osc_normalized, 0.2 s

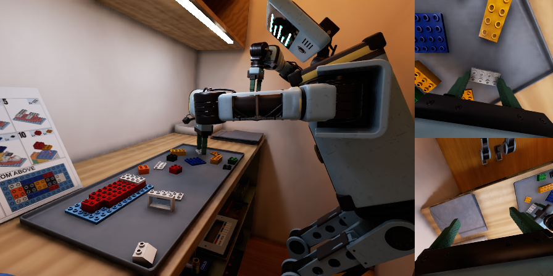R 401 -201 1126, -1 0 -100, 0 100 0, 110. L 552 64 864, 0 1 -100, 72 -69 -1, 62. Camera 115 890 1125, 43 -87 -22, -89 -46 6

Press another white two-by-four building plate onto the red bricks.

[0.000, 0.000, 0.000, 0.000, 0.000, 0.000, -1.00, 0.000, -0.001, -0.012, 0.000, 0.000, 0.000, -0.12]
